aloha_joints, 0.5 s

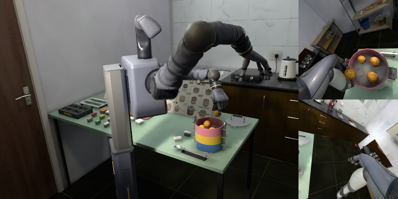R joints -6 130 26 121 105 -56 50, 463 -270 464, 0 0 -100, 100 0 0, 96, tips 15 -12 123, 21 106 124, 4 106 125, -13 107 122, -28 104 102. L joints 68 30 -75 102 91 -65 -32, 452 -6 201, 0 0 -100, 12 99 0, 22, tips 15 -21 125, 16 -71 126, 7 -43 69, -9 -41 61, -21 -40 55. Torso joints 769. Base. Camera -226 -1161 764, 22 92 -33, 96 -26 -7
[1.187, 0.525, -1.306, 1.772, 1.589, -1.138, -0.560, 0.22, 0.015, -0.021, 0.125, 0.016, -0.071, 0.126, 0.007, -0.043, 0.069, -0.009, -0.041, 0.061, -0.021, -0.040, 0.055, -0.107, 2.275, 0.450, 2.112, 1.831, -0.973, 0.874, 1.00, 0.015, -0.012, 0.123, 0.021, 0.106, 0.124, 0.004, 0.106, 0.125, -0.013, 0.107, 0.122, -0.028, 0.104, 0.102, 0.769, 0.000, 0.000, 0.000]

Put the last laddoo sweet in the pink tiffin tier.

[1.187, 0.454, -1.339, 1.711, 1.645, -1.159, -0.706, 0.07, 0.016, -0.026, 0.124, 0.016, -0.066, 0.125, 0.007, -0.043, 0.069, -0.010, -0.041, 0.061, -0.021, -0.040, 0.055, -0.107, 2.274, 0.449, 2.113, 1.830, -0.971, 0.875, 1.00, 0.015, -0.012, 0.123, 0.021, 0.106, 0.124, 0.004, 0.106, 0.125, -0.013, 0.107, 0.122, -0.028, 0.104, 0.102, 0.770, 0.000, 0.000, 0.000]
